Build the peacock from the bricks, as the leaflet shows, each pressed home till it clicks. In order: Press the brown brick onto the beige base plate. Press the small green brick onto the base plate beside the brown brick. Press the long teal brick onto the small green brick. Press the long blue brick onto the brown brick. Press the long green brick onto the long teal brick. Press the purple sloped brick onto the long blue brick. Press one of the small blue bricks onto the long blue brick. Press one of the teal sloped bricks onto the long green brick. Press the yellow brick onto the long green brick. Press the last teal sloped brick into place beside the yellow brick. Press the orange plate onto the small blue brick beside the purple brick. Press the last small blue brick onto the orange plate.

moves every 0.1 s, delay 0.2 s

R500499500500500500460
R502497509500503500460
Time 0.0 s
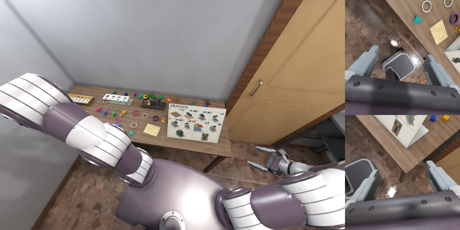C553 R614669301459571557566480572094e612563261 L391650324509596527588479543094e429543290

R505494522499508501475
R507492535498512502500
R508490543499515503500
R509488547499516503500
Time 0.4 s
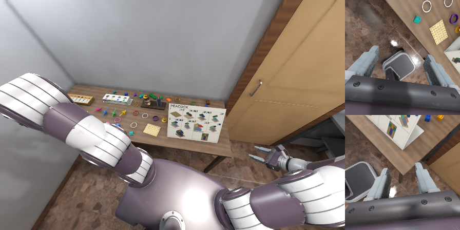C553 R615667308463572559572482567052e611563263 L391650324509596527588479543094e428543290

R510488548498517503500 L500499499
R510488547499517503500
R510487547499517503500
R509489540499515502500
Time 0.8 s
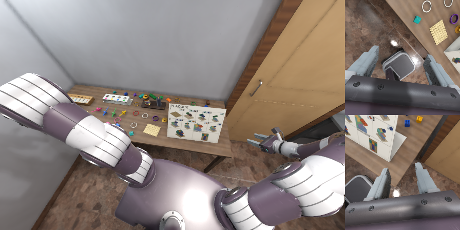C553 R619663328474572564586487549052e606561272 L391650324509596527588479543094e429543290

R507492529499511501500
R504495517500507501500
hold
hold
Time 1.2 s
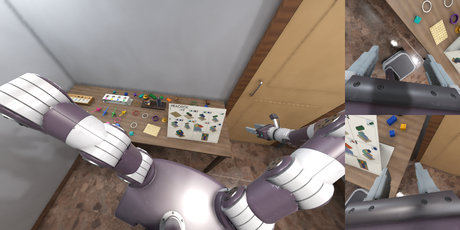C553 R623659343485573567594491532052e601560280 L391650323509596527588479543094e429543289

hold
R500499499
hold
R500499499
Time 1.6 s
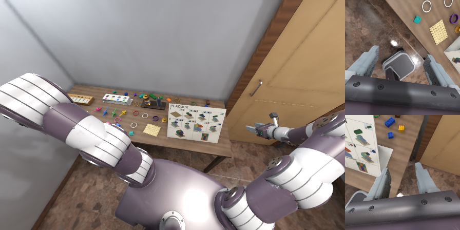C553 R623659344485572567595491530052e600560281 L391650323509596527588479543094e429543289

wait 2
R500499499 B501500500
B506502502
B515505505
B526509509
B537513512
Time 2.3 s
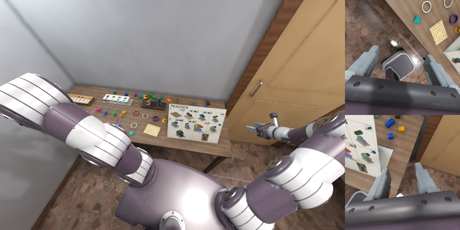C553 R623659344485572568595491530052e600560281 L391650324509596528588479543094e429543290

B545516515
B552519517
B557520519
B560521520
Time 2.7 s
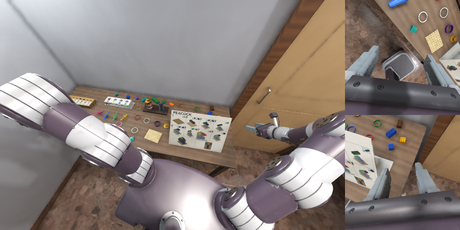C553 R623659344485572567595491530052e600560278 L391650324509596527588479543094e429543288

B562522521
B563523521
B560522520
B556520519
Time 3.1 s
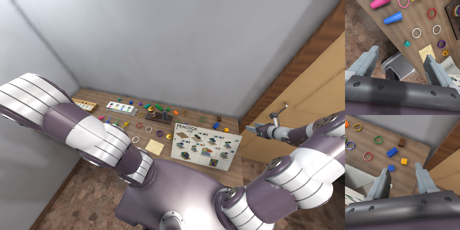C553 R623659344485572567595491530052e600560276 L391650324509596527588479543094e429543287

B551518517
B545516515
B536513512
L500499498 B526509509
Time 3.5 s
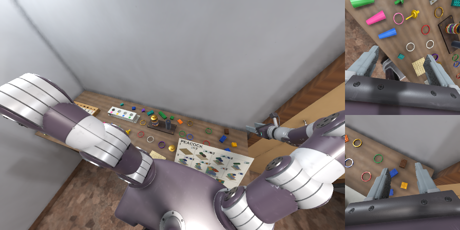C553 R623659343486573567595491530052e600560276 L391650323509596527588479543094e429543286

B516505505
hold
hold
hold
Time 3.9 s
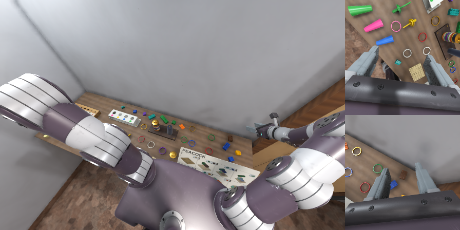C554 R623659343486573567595491530052e600560278 L391650322509596527588479543094e429543287

hold
hold
hold
hold
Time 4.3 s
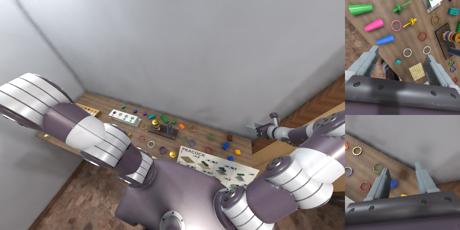C553 R623659344485572567595491530052e600560281 L391650324509596527588479543094e429543290

hold
R500501498
R499513500500504501500
R497528502499508501500
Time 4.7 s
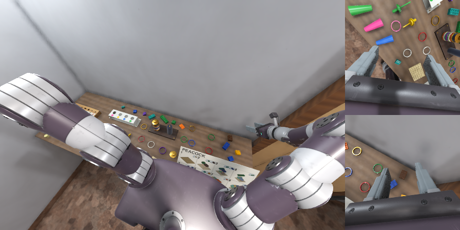C553 R623659344485572567595491530052e600560280 L391650324509596527588479543094e429543290

R496539504498511502500
R497544504499513502500
R496547503499514502500
R496547503498514502500
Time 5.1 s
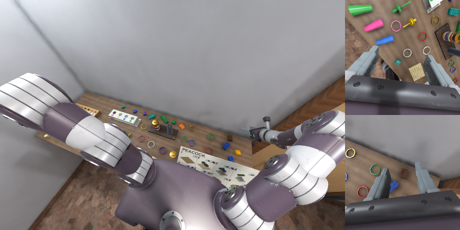C553 R622672345492573568598494518052e602566285 L391650324509596527588479543094e429543289

R496547503498514502500
R496548502499513501500
R496548502499514501500
R496545503499514502500
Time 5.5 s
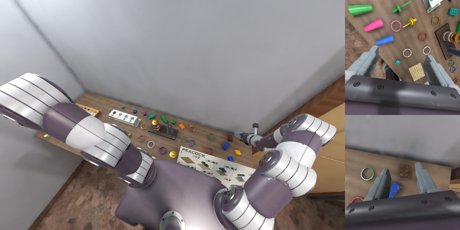C553 R620693347503575566600498498052e604581293 L391650324509596527588479543094e429543289

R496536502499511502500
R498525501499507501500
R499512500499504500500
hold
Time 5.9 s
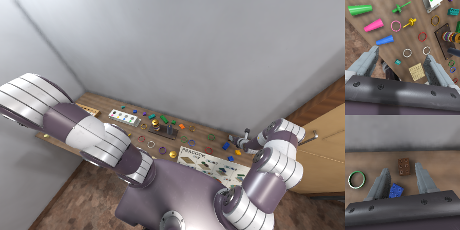C553 R618711348512576564598501482052e602598300 L391650323509596527588479543094e429543289

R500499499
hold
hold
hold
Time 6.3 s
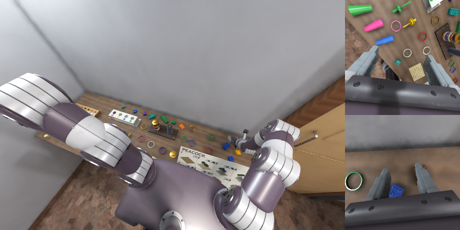C553 R618713349513577563598500479052e601601302 L391650323509596527588479543094e429543289

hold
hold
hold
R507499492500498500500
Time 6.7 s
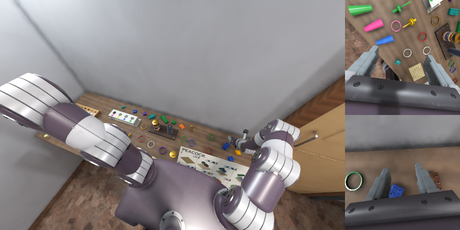C553 R618713349513577563598500479052e601601302 L391650323509596527588479543094e429543289

R514499484500497500500
R519499479501496500500
R520499477501495500500
R517500480500496500500
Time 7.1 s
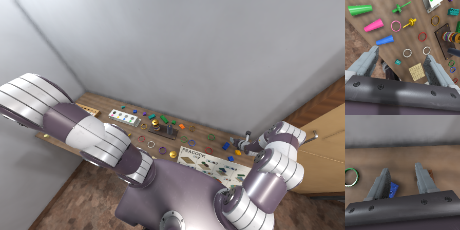C553 R622713344511577563598500482052e604600299 L391650323509596527588479543094e429543289

R512500486500497500500
R506499493
hold
hold
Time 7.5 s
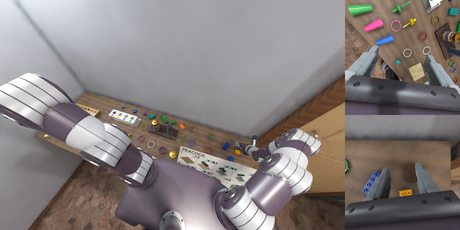C553 R628713337508576564599500488052e611601291 L391650324509596527588479543094e428543290

hold
R509512504500502500500
R517524508499503500500
R513524506
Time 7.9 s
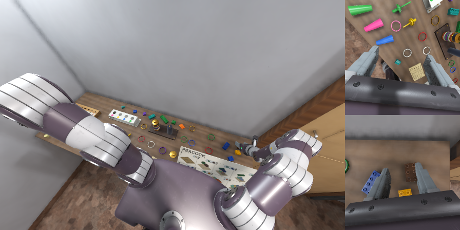C553 R629713337508576564599500488052e612601291 L391650324509596527588479543094e429543289

R505518502
R501512499
R500506499
R500502499
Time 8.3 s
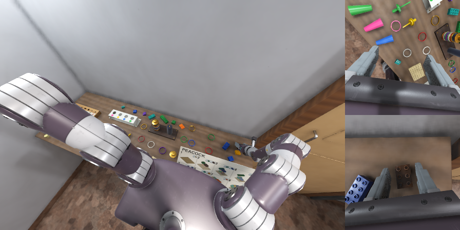C553 R633723340509577563599500486052e613611291 L391650323509596527588479543094e428543289

hold
hold
R500499499500500499460
R500499499500500499460
R500499500500500500460
